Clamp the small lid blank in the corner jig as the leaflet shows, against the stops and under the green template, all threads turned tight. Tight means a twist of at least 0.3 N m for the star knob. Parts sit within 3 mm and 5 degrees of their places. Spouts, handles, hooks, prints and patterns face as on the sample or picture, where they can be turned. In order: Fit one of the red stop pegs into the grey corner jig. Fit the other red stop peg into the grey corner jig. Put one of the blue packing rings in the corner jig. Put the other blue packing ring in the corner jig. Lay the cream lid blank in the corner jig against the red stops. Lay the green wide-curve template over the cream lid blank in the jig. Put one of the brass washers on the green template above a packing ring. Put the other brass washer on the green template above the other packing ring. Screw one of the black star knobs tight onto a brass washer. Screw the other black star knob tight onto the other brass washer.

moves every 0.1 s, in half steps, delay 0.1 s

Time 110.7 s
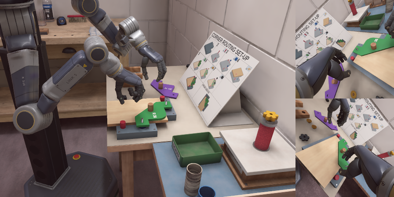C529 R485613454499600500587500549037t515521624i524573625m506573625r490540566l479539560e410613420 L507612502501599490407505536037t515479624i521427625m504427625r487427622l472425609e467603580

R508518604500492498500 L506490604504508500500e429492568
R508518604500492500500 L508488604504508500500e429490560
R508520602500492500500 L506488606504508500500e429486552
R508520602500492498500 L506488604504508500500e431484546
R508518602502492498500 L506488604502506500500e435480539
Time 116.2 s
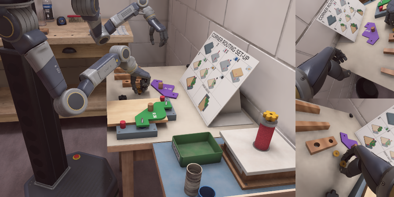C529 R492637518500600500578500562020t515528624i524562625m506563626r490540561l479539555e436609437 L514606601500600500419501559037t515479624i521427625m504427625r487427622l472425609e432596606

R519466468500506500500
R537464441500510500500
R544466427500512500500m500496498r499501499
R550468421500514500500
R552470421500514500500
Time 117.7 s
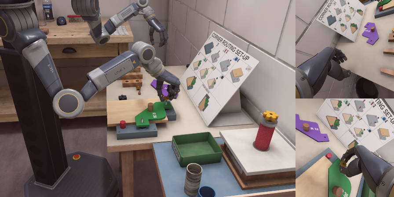C529 R521623475500600500592500540019t516528624i524562625m507563625r490542558l478541552e439602423 L514606601500600500419501559037t515479624i521427625m504427625r487427622l472425609e432596606

hold
Rr500500499l501500499
hold
hold
R498506500
R498512500
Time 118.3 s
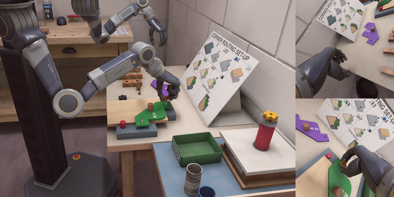C529 R521623475500600500591500540019t515528624i524562625m507563625r490543556l479541551e439602423 L514606601500600500419500559037t515479624i521427625m504427625r487427622l472425609e432596606

R498512500
R498508500
hold
R498500498
hold
R498500496
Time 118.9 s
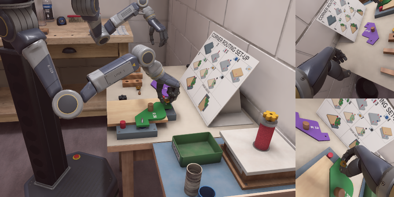C529 R521626476500600500591500540019t515528624i524562625m507563625r490543556l479541551e438603423 L514606601500600500419501559037t515479624i521427625m504427625r487427622l472425609e432596606

hold
R496498498
R496498500
hold
hold
R498508500
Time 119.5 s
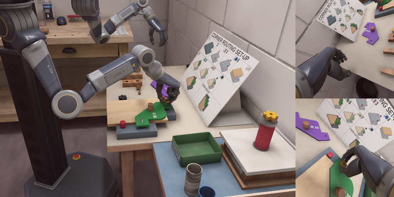C529 R521626475500600500592500540019t515528624i524562625m507563625r490543556l479541551e438603423 L514606601500600500419501559037t515479624i521427625m504427625r487427622l472425609e432596606

R498514498
R496510498
hold
hold
hold
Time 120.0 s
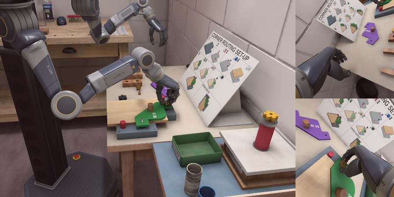C529 R521628475500600500592500540019t515528624i524562625m507563625r490543556l479541551e437604424 L514606601500600500419501559037t515479624i521427625m504427625r487427622l472425609e432596606

R498500500500498500500t500504499i500498499m500498499
Rt501500500i500500501m500499500
Rt500499500i500502500m500502500
R498498500500502500500t500497500i500503500m500503500
R494482506t500496500i500505500m500504500
R486466518t500493500i500509500m500508500r500499502l500499501
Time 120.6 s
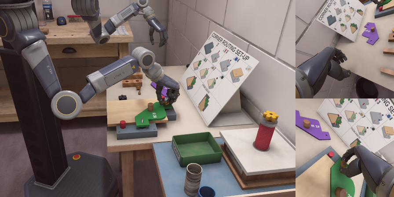C529 R521628476500600500591500541023t515526624i524563625m507565625r490543556l479541551e437604424 L514606601500600500419501559037t515479624i521427625m504427625r487427622l472425609e432596606

R471472547500498500500t500496500r500499504l501497503
R456488575500496500500l500498505
R446500589500496500500r500499506e509504526
R444502591500496500500r500499505l500500502
R446504591500494500500r500499505l501500502
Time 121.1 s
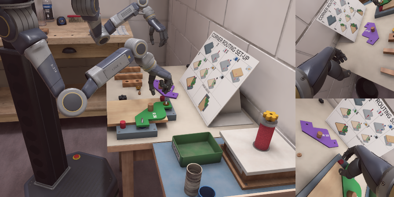C529 R514623488500600500591500542036t515521624i524572625m507573625r490541560l479539555e440604428 L514606601500600500419500559037t515479624i521427625m504427625r487427622l472425609e432596606

R446504591r500500502
R446504589500496500500r500500501l500500502
R446504589500496498500l500500502
R446504589500496498500
R450508583502496500500
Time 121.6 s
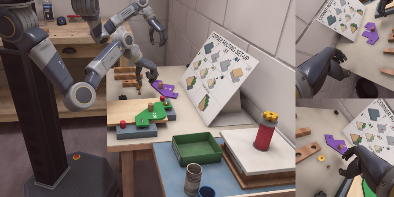C529 R498624516500600499589500546037t515521624i524572625m507573625r490540566l479539558e443604439 L514606601500600500419500559037t515479624i521427625m504427625r487427622l472425609e432596606

R465516559502496500500l500500501
R481522532
R490516512
R496504500e504496498
hold
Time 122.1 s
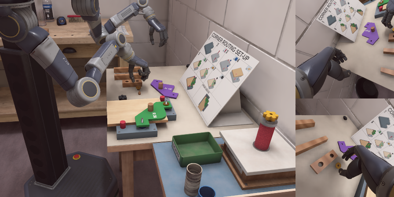C529 R490629530500600500588500548037t515521624i524572625m507573625r490540566l479539560e444604447 L514606601500600500419500559037t515479624i521427625m504427625r487427622l472425609e432596606

hold
hold
R498520498
R498540498
R498546498
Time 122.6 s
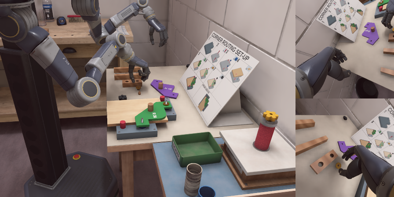C529 R490630530500600500588500548037t515521624i524572625m507573625r490540566l479539560e444604446 L514606601500600500419501559037t515479624i521427625m504427625r487427622l472425609e432596606

R498540498
R498522498
hold
R498500498
hold
hold
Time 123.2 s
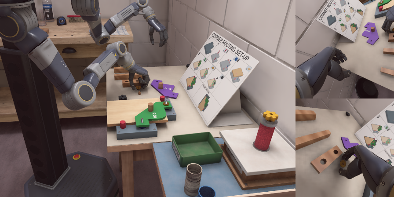C529 R490639530500600500588500548037t515521624i524572625m507573625r490540566l479539560e441607445 L514606601500600500419501559037t515479624i521427625m504427625r487427622l472425609e432596606

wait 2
R498498500500496500500t500504500i500496500m500496500
R498498500500494500500t500505500m500495500
R498498498500498500500i500496500m500495500
R498498498500502500500t500504500i500496500m500495500
R498498498500504500500t500503500i500496500m500495500
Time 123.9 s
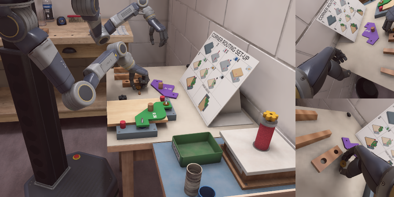C529 R490639530500600500586500550028t515525624i524568625m507568625r490540566l479539560e441607445 L514606601500600500419500559037t515479624i521427625m504427625r487427622l472425609e432596606

Rt500504500i500496500m500495500
Rt500504500i500496500m500495500
R496500500500498500500t500499500i500495500m500499500
Rt500504499i500499500m500498499l500500499
R498500498500502500500t500509498i499498499m499497498r500500498l501500498
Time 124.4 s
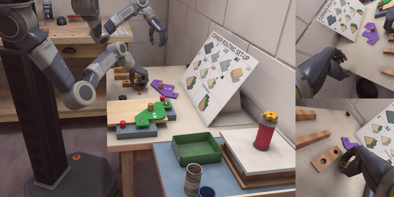C529 R490639530500600500587500549021t515527625i524564626m507563626r490540566l479539560e441607445 L514606601500600500419501559037t515479624i521427625m504427625r487427622l472425609e432596606

R498500498500502500500r500500497l501500497
R498498498500498500500i499496499m500496499
Rr500500497l501500497
R498498500500502498500r500500497
R498490500t501508498l500500498
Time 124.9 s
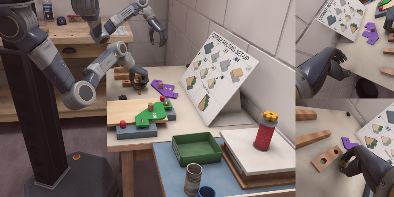C529 R490639530499600500587501550020t515529624i523564626m506563625r490540562l479539556e441607445 L514606601500600500419501559037t515479624i521427625m504427625r487427622l472425609e432596606

R496480498r500500497l500500498
R498470494l500501498
R500468484500502500500m499495498r500501498
R503468452500504502500r499501498l500501499
R504470420500506502500l500501499e479510454
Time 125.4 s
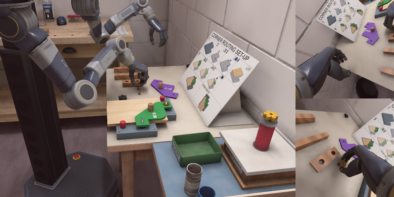C529 R490633529500600500588500548019t515529624i523564626m506563626r491540558l479540553e442606445 L514606601500600500419501559037t515479624i521427625m504427625r487427622l472425609e432596606

R504472404500508500500e467514449
R504476400500508500500r500501499l500501499e461516453
R506478400500508500500e459514457
R506476400500508500500
R506476398498510500500i500495499r500501499l500501499
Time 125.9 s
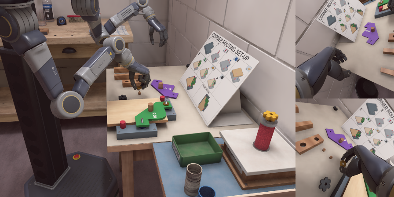C529 R492626504500600500591500542019t515529624i523564626m506562625r490541557l478541552e432610433 L514606601500600500419501559037t515479624i521427625m504427625r487427622l472425609e432596606

R506476398498510500500
R506476398500508500500
R506476398500508500500
R506478398500508502500i499496499m501497499r500501500e479496470
R506478398500508502500t500506499i499497499r500500501l501499501e483492468
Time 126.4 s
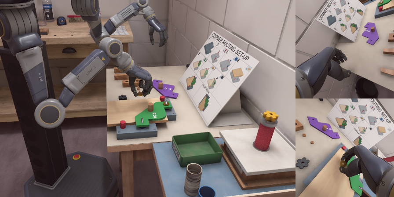C529 R495619476500600500594499534019t515529624i524563626m506562625r490542556l478542551e421613425 L514606601500600500419501559037t515479624i521427625m504427625r487427622l472425609e432596606

R508478398498510500500
R506480400498510500500r500500502l501499502
R504500408500508500500
R504520422500506500500
R501536454
